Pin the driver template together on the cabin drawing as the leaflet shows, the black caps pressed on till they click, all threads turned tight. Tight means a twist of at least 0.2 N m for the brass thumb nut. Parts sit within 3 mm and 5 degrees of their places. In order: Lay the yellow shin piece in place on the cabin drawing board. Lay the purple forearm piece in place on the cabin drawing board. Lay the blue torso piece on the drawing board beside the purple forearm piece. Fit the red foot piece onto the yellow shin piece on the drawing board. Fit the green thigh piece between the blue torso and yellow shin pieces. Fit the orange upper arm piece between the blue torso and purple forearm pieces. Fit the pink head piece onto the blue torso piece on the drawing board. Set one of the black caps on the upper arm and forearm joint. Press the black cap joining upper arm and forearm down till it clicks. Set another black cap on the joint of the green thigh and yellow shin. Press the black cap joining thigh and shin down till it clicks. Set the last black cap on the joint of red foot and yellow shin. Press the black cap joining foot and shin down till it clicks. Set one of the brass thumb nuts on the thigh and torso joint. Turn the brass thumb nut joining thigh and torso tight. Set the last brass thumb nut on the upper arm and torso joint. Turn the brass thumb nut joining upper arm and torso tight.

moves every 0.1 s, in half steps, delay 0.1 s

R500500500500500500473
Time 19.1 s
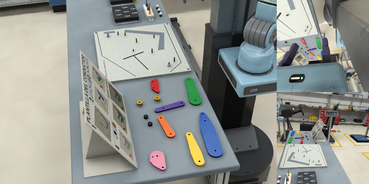C539 R567686645501600500599499516072e642607632

R498500487
R495500466
R492500436
R489500408
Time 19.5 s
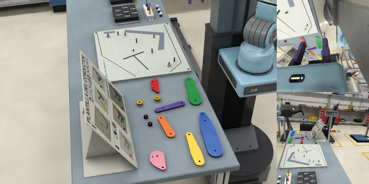C539 R566686640501600500599499516045e642607631

R485502386
R483504378
R483506375
R483506375
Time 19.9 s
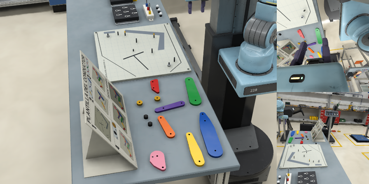C539 R563686616501600501599499516045e638604626

R483508375
R482510373
R482512373
R483514375
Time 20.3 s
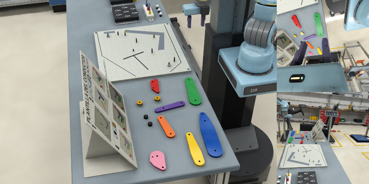C539 R559689589501600501599499516045e628601616

R483516375
R482518373
R483522378
R482526376
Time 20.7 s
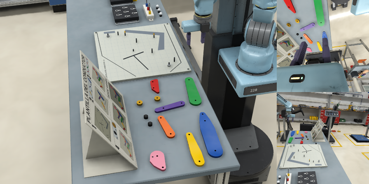C539 R556692562501600501599499516045e618599598

R481530379497500502500
R484534379
R483540378
R482546383
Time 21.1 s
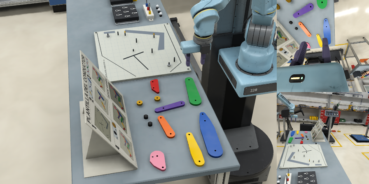C539 R552700536500600501599500516045e610602575

R483554388
R484562392
R485574396
R486584405
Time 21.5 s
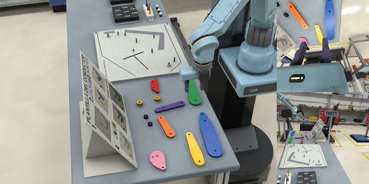C539 R549712512500600501599500516045e603610553

R487592422
R489604436
R490602453
R492592473
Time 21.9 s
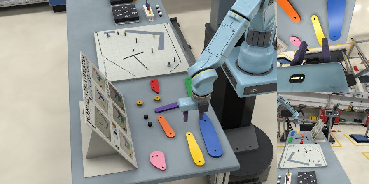C539 R547731498500600501599500516045e596625534

R496572488
R496550495
R497526500
hold
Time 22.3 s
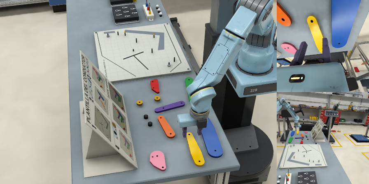C539 R546747494500600501599500516045e590634526

hold
hold
R499500498
R500502497499500498500
R501512494
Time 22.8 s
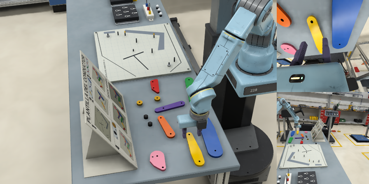C539 R546748494500600500599500516045e590635526

R500522493
R500530490
R500532493500498500500
R499530496
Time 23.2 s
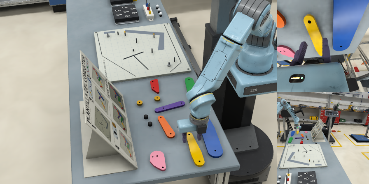C539 R546753492500600500599500516045e588638524

R500524497
R502514499
R500506500
hold
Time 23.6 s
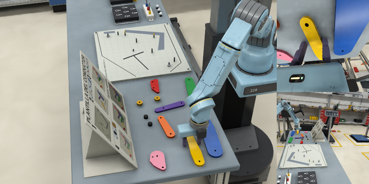C539 R546757492500600500599500517045e587641522

hold
R500500500500500500460
R500500500500500500460
R500500500500500500460
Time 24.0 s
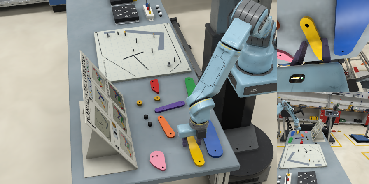C539 R546757492500600500599500517044e586641522

R500500500500500500465
hold
hold
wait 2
R500478500
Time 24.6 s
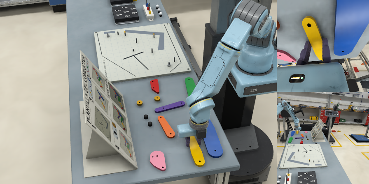C539 R546757492500600500599500517032e586641522

R501456504500502500500
R498442524500512500500
R492442549500526500500
R484456582500542500500e513456538
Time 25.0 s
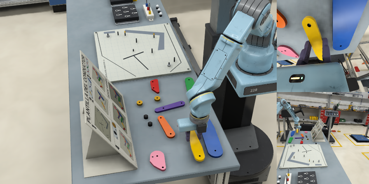C539 R546750494500600500599500513032e589636526

R482478606500552500500
R481492617500558500500
R478498624500562500500
R480500620502562499500
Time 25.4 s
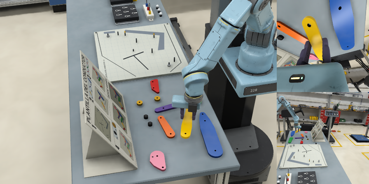C539 R542743515500600499597500476032e589627535

R480500620502560499500
R479500621500560500500
R477500622500562500500
R479500621500560500500e466494541
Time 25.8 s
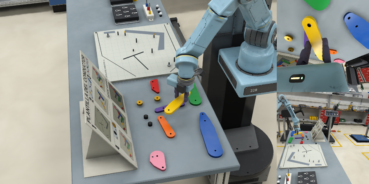C539 R539743538500600500579500439032e583623545

R480502620500560500500
R480500620500560500500
R478500624500562500500
R479500621500560500500
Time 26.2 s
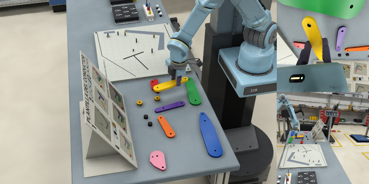C539 R534743568499600500538500407032e574622555

R480500623500562500500
R480500620500560500500
R480500623500562500500e451520542
R480500620500560500500e453524540
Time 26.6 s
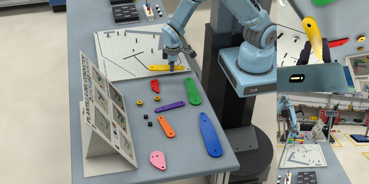C539 R530743595499600500492499400032e564623566

R481502617501558502500e451528544
R483506603501550502500e454528542
R485510586500542500500e459530538
R491516554500528500500e468526527
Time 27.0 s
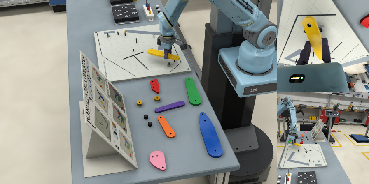C539 R526744619499600500451499413032e554629575

R495518526500514500500e479518516
R497512510500506500500e489510506
hold
hold
